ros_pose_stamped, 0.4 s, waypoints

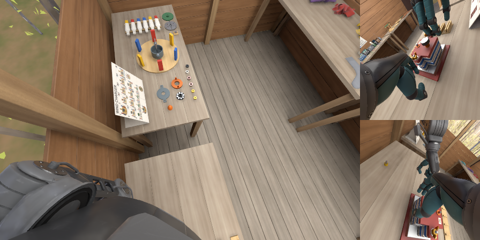R -318 -290 202, 0 1 -100, 88 48 0, 51, tips 15 14 124, 24 80 126, 6 80 125, -10 40 66. L -175 -206 146, 0 1 -100, 2 100 1, 18, tips 17 -24 107, 17 -70 108, 6 -43 74, -10 -40 66. Base. Camera 208 24 997, 30 15 -94, 44 -90 0
right_pose: {position: {x: -0.3181, y: -0.2904, z: 0.2024}, orientation: {x: -0.512, y: -0.859, z: -0.004, w: 0.002}}
right_gripper: {position: 0.0510}
right_thumb: {thumb_x: 0.0147, thumb_y: 0.0137, thumb_z: 0.1241}
right_index: {index_x: 0.0240, index_y: 0.0795, index_z: 0.1256}
right_middle: {middle_x: 0.0061, middle_y: 0.0798, middle_z: 0.1254}
right_ring: {ring_x: -0.0099, ring_y: 0.0404, ring_z: 0.0660}
left_pose: {position: {x: -0.1751, y: -0.2062, z: 0.1460}, orientation: {x: 0.009, y: 1.000, z: 0.003, w: 0.002}}
left_gripper: {position: 0.0180}
left_thumb: {thumb_x: 0.0174, thumb_y: -0.0238, thumb_z: 0.1066}
left_index: {index_x: 0.0172, index_y: -0.0701, index_z: 0.1079}
left_middle: {middle_x: 0.0060, middle_y: -0.0434, middle_z: 0.0741}
left_ring: {ring_x: -0.0097, ring_y: -0.0403, ring_z: 0.0657}
base: {forward: 0.0000, left: 0.0000, turn_left: 0.000}

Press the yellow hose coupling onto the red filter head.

right_pose: {position: {x: -0.3182, y: -0.2903, z: 0.2025}, orientation: {x: -0.512, y: -0.859, z: -0.003, w: 0.003}}
right_gripper: {position: 0.0511}
right_thumb: {thumb_x: 0.0145, thumb_y: 0.0133, thumb_z: 0.1241}
right_index: {index_x: 0.0240, index_y: 0.0793, index_z: 0.1256}
right_middle: {middle_x: 0.0062, middle_y: 0.0796, middle_z: 0.1254}
right_ring: {ring_x: -0.0099, ring_y: 0.0408, ring_z: 0.0658}
left_pose: {position: {x: -0.1752, y: -0.2061, z: 0.1459}, orientation: {x: 0.009, y: 1.000, z: 0.003, w: 0.001}}
left_gripper: {position: 0.0179}
left_thumb: {thumb_x: 0.0180, thumb_y: -0.0240, thumb_z: 0.1074}
left_middle: {middle_x: 0.0061, middle_y: -0.0434, middle_z: 0.0736}
left_ring: {ring_x: -0.0098, ring_y: -0.0401, ring_z: 0.0656}
base: {forward: 0.0000, left: 0.0000, turn_left: -0.230}
